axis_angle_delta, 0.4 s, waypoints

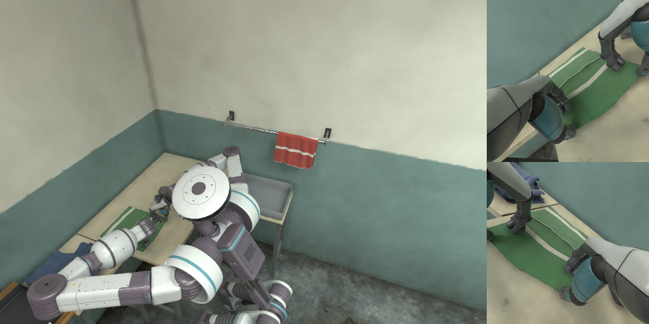R 604 -155 822, 0 0 -100, 97 24 0, 35, tips 21 30 153, 30 85 155, 6 86 154. L 577 39 823, 1 0 -100, -100 4 -1, 35, tips 21 -31 153, 30 -85 155, 6 -86 155. Base. Camera -344 633 2093, 35 -72 -59, -90 -44 1

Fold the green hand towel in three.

right position: 0.4 0.1 -0.2; rotation: -0.24 0.97 0.03 0.2; gripper: 2.2; thumb: 0.0 0.6 0.0; index: 0.0 -0.8 0.0; middle: 0.0 -0.7 0.0
left position: 0.4 0.0 -0.1; rotation: -0.01 1.00 0.06 0.1; gripper: 2.0; thumb: 0.0 -0.8 0.1; index: 0.0 0.9 0.0; middle: 0.0 0.8 0.0
base: 0.0 0.0 0.0
